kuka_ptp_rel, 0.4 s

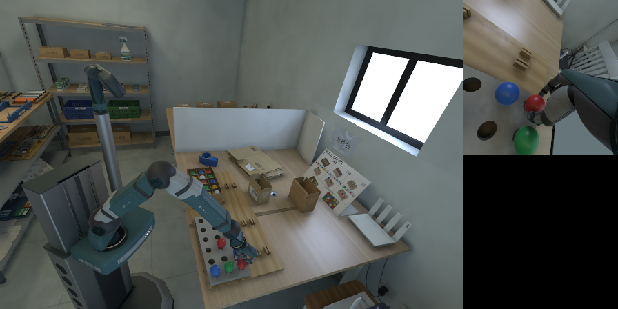R joints -20 37 101 15 -3, 594 210 828, -15 -9 -98, 91 37 -18, 24, tips 15 19 124, 15 73 125, 7 44 70. Torso joints 559. Base. Camera 692 -426 1761, -27 82 -51, 93 37 10

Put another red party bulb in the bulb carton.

PTP_REL {A1 -0.09, A2 -5.03, A3 -0.62, A4 5.63, A5 0.08}
GRIP(9.4)
SET_middle({middle_x 0.0, middle_y 0.1, middle_z -3.3})
